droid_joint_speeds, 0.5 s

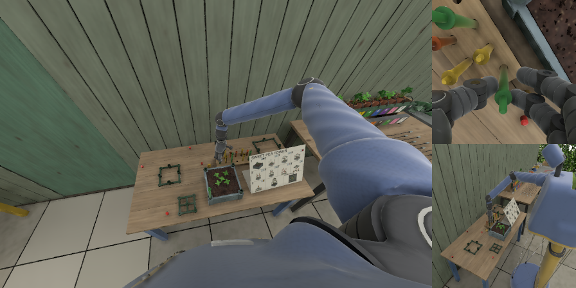R joints 81 32 -118 89 -58 -8 8, 753 -208 134, 0 -1 -100, -75 66 -1, 16, tips 0 -18 177, 15 24 178, -15 17 179. Torso joints 902. Base. Camera 134 -24 1034, 63 -15 -76, -23 -97 0

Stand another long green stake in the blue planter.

[0.00, 0.00, 0.00, 0.00, 0.00, 0.00, 0.00, 1.00, 0.000, 0.011, -0.003, 0.000, 0.000, 0.000, 0.000, -0.018, -0.009, 0.000, 0.000, 0.000, 0.000]
